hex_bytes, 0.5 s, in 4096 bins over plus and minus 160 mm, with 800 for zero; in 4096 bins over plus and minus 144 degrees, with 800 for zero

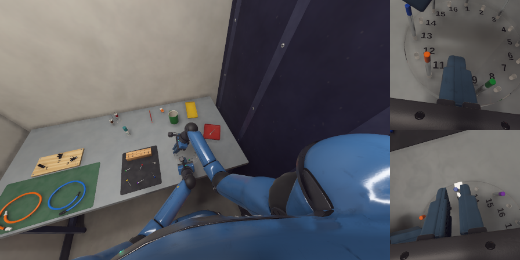R -131 758 429, -49 86 -11, -22 0 98, 16. L -71 817 387, -18 56 81, 98 0 22, 0. Base. Head -17 52. Camera 856, 0 78 62, 100 0 0

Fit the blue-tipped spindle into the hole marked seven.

7D181597C800800800D53800800800800800800FFF800800800800800
